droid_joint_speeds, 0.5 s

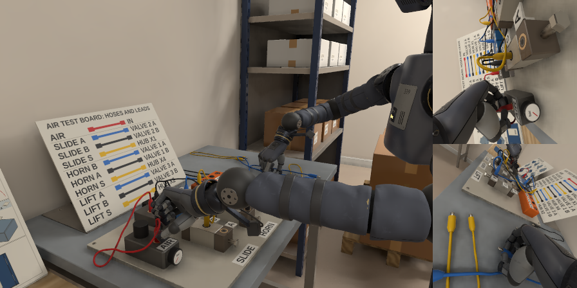R joints 45 58 -64 119 58 -52 9, 454 -160 836, 0 0 -100, 66 75 0, 0, tips 18 36 105, 19 56 108, 6 44 68, -10 41 60, -21 40 55. L joints 43 57 -46 83 71 -28 -69, 686 390 904, 71 33 -62, -43 90 -1, 0, tips 15 -36 106, 18 -57 110, 6 -45 63, -10 -43 56, -22 -42 51. Torso joints 677. Base. Camera 448 938 1251, 18 -95 -25, -98 -19 0

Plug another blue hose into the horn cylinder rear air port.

[0.00, 0.01, 0.00, 0.01, 0.01, 0.00, 0.00, 1.00, 0.000, 0.000, 0.000, 0.000, 0.000, 0.000, 0.000, 0.000, -0.009, 0.000, 0.002, -0.005, -0.002, 0.002, -0.007, 0.07, 0.04, -0.06, 0.05, -0.03, -0.02, 0.10, 1.00, 0.000, 0.000, 0.000, 0.000, 0.000, 0.000, 0.000, 0.000, 0.000, 0.000, 0.000, 0.000, 0.000, 0.000, 0.000, -0.003, 0.000, 0.000, 0.000]
